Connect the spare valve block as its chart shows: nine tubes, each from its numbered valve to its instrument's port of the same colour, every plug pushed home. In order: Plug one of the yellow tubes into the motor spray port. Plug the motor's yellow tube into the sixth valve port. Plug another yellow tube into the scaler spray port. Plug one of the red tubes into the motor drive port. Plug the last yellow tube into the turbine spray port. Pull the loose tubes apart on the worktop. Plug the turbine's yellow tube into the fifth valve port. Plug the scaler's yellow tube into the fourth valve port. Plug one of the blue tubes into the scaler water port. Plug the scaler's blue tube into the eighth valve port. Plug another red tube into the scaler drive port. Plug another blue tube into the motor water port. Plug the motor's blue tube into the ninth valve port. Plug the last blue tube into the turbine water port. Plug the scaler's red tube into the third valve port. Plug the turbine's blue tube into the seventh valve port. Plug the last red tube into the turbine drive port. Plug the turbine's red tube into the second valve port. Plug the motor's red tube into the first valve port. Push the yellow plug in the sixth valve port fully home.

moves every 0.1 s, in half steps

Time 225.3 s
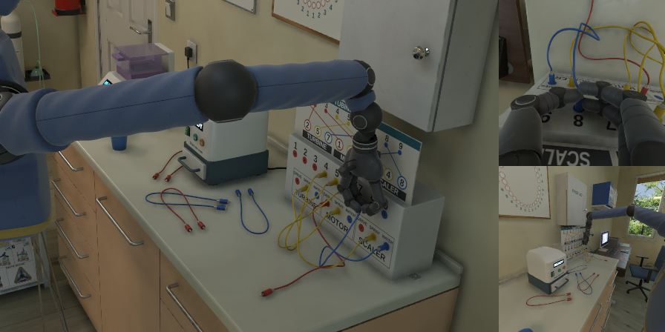C525 R584708632510599507442500582000t500487660i515503659m485511661e491605558

hold
R496496501
hold
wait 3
R499496502t500514490i500494496m500487493
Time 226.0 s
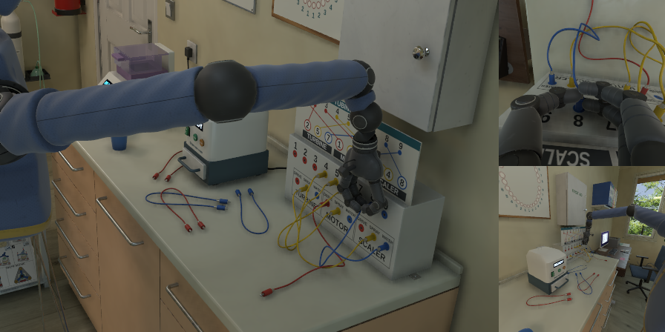C525 R584708632510599507442500582000t500487660i515503659m485511661e491605557

R504496507t500507494i500501498m500494496
R507494509t500498498i500510501m500502499
Rt500495498i500513501m500505499
Rt500494500i500512502m500505500
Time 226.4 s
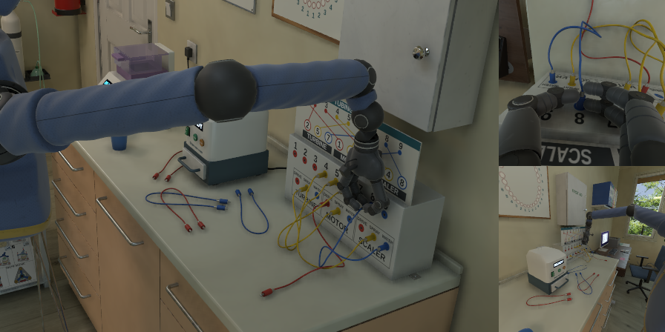C525 R585708633510599507442500582008t500484658i515513659m485515660e492605558

Rt500495500i500507501m500504500
Ri500502500m500502500
Rt500498499m500499500
R494496500t500501500i500499500m500499500
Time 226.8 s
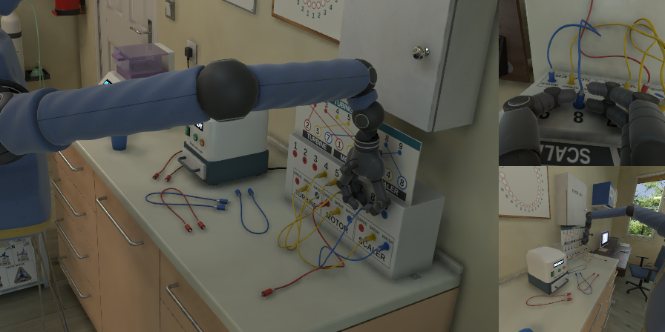C525 R585708633510599507442500582015t500480658i515517660m485517660e492605559

R494498500
R494498500
R494496500
R494490500
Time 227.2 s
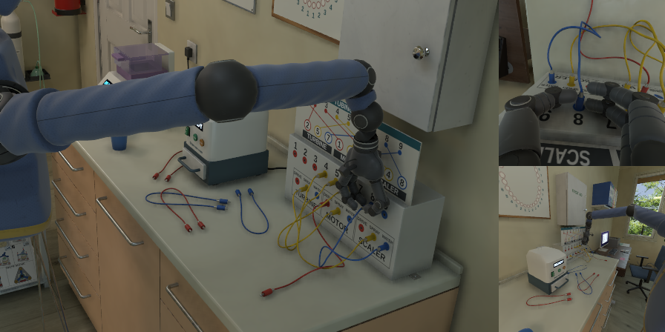C525 R584708633510599506442500582013t500481659i515517660m485517660e492605558

R493486498
R489480497
R480472495500502500500
R464466497500508500500t500494500i500506500m500506500
